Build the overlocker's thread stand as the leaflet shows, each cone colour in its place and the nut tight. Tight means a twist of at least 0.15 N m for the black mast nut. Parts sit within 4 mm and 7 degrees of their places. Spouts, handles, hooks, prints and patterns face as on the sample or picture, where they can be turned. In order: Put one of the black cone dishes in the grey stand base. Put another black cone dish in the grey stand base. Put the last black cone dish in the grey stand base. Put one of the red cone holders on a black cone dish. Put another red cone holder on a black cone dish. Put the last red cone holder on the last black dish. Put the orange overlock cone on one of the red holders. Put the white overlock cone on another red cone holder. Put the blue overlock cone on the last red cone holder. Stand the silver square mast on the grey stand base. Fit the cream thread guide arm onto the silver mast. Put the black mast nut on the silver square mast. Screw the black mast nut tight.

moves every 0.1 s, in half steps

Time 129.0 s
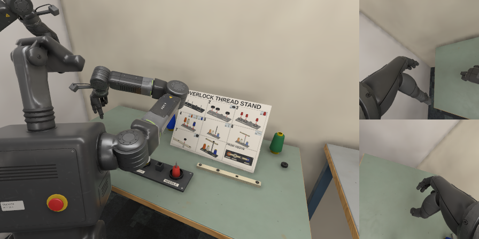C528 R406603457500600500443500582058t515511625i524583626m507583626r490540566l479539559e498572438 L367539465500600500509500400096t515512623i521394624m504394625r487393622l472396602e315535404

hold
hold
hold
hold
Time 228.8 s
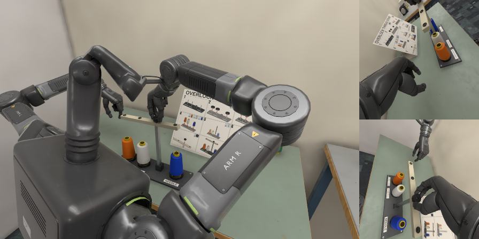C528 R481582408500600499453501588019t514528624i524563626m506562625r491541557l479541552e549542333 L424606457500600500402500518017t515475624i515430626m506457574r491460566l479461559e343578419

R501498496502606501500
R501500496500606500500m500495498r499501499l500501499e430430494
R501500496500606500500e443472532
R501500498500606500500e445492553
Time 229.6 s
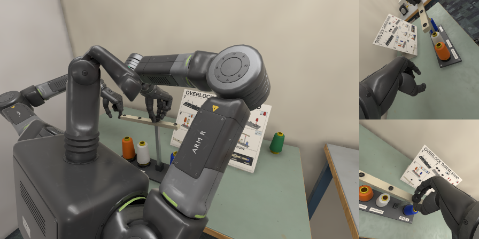C528 R481582408500600499554500584023t514526625i524565626m506563625r490542556l478542551e528525335 L424606457500600500402500518017t515475624i515430626m506457574r491460566l479461559e343578419

R501500496500484500500t501498500i499502500m500502500
R499500497500446500500t500498500i499502500m500503500
R499498497499412502500t501494500i500508499m500507500r500500502l501498502
R503498497499398502500t501496500i500506499m500507500r500499504l500499503
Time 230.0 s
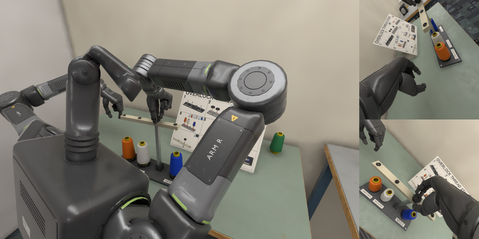C528 R481582408500600499514501599032t514522625i524570626m506568625r490541557l479541552e538532334 L424606457501600500402500518017t515475624i515430626m506457574r491460566l479461559e343578419

R503498497501396503500l500499504
R501498498502396501500r500499506l500499502e560586516
R498496499502394501500l501498504
R501496498502394501500i500499500r500500504
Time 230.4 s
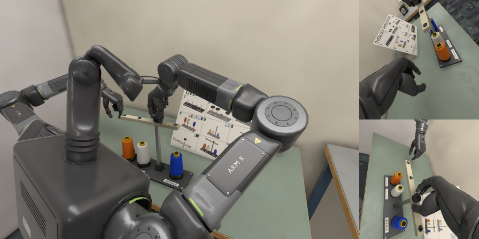C528 R481582408500600499444501583036t515521625i524572625m506571625r490540564l479539557e551549336 L424606457501600500402500518017t515475624i515430626m506457574r491460566l479461559e343578419

R503500497500396500500r500500502l501499503
R501500498500394500500r500500502l500500502e484566560
R499498497500396500500t500501500r500500501
R499498497502396501500
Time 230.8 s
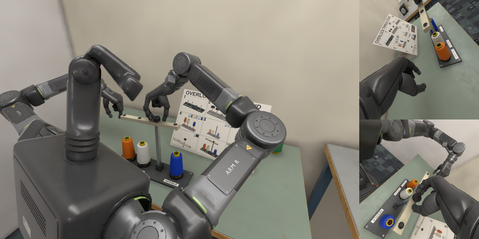C528 R481582408500600499403500524035t515522625i524571625m506571625r490540566l479539559e549563348 L424606458500600500402500518017t515475624i515430626m506457574r491460566l479461559e343577419

R501500496502394501500
R501500496500394500500e427500562
R501498498500412500500t500505500i500496500m500496500e434468540
R499496497500450500500t500506500i500495500
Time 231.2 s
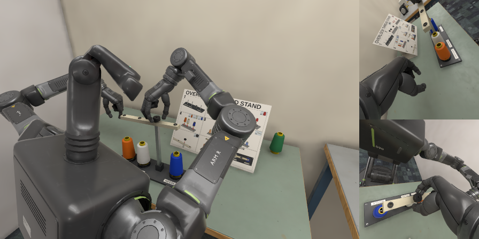C528 R481582408499600499409499458030t515524625i524569625m506569625r490540566l479539559e537565360 L424607458500600500402500518017t515475624i515430626m506457574r491460566l479461559e343577419

Ri500495500m500496500e484478505
Rt500505500i500495500m500496500
Rt500505500i500495500m500496500
Rt500502500i500499500m501500500
Rt501508498i499497499m500498499r500500499
